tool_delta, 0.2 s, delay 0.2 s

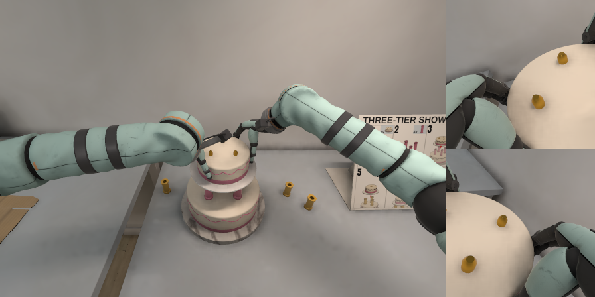R 52 358 439, -29 94 -18, -45 3 89, 75, tips 9 -5 104, 16 87 105, 3 79 105. L -54 359 386, 32 94 14, 46 -2 -89, 80, tips 9 7 104, 16 -88 104, 4 -83 106. Base. Head 0 25. Camera 566, 0 63 78, 100 0 0

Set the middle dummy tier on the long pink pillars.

R499500510500500500485t505505501i502497502m500501501 L498500510500500500485t505495502i501506502m500500500 B500500500
